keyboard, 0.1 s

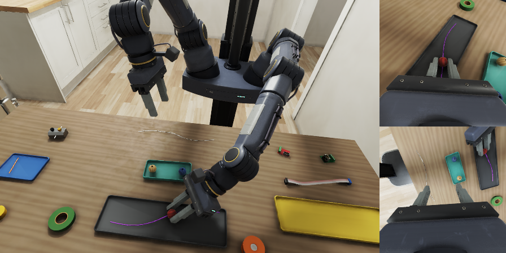R -74 359 475, 23 97 -8, -32 0 -95, 66. L -22 547 249, -72 64 -27, -35 0 94, 23. Camera 570, 3 68 73, 100 -4 0

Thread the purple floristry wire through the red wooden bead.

L> x23
